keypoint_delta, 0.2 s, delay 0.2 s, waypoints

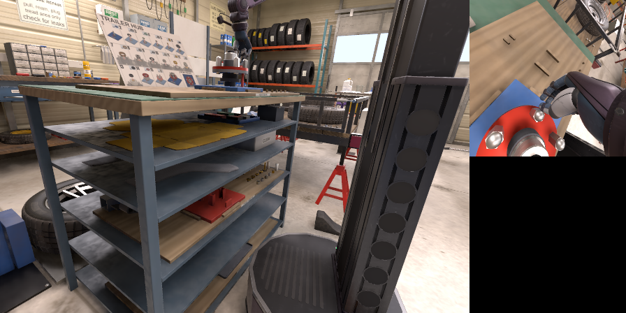R 3 -96 1002, -20 93 -30, 51 36 78, 3, tips 14 34 103, 20 49 105, 5 50 106, -8 34 55, -18 33 50. Base. Camera 891, 2 30 95, 100 -5 0

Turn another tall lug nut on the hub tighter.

R497474493487490475514511520t492471502i500500500m500501500r500500500l500500500 B500500501
